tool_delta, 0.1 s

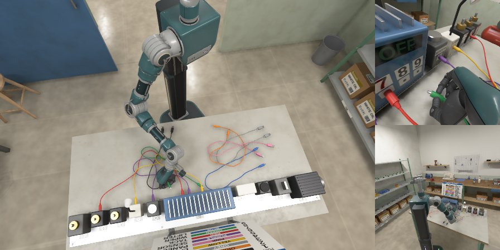R -91 1123 111, 22 91 -34, -85 1 -52, 2, tips 18 34 106, 19 56 108, 6 45 63, -10 44 55, -22 42 51. Base. Camera 1142, 1 92 39, 100 -1 0

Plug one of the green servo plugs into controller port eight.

R496502511500500497498t500503498i501495498m500500500r500500500l500500500 B500500500
